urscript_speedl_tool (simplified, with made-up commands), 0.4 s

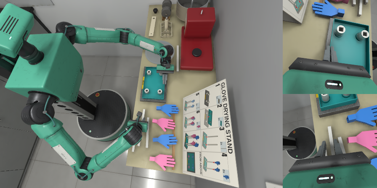R -119 890 214, 9 81 58, 99 0 -15, 27. L 44 899 471, -7 78 -62, -99 0 12, 2. Base. Camera 1739, -12 91 40, 99 13 0

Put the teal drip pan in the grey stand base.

right: speedl(in_tool([-0.024, 0.007, 0.043, -0.01, 0.00, 0.02]), a=5)
right: rq_move(192)
left: speedl(in_tool([0.000, 0.000, -0.001, 0.00, -0.02, 0.00]), a=5)
left: rq_move(189)
set_base([0.000, 0.000, 0.000])
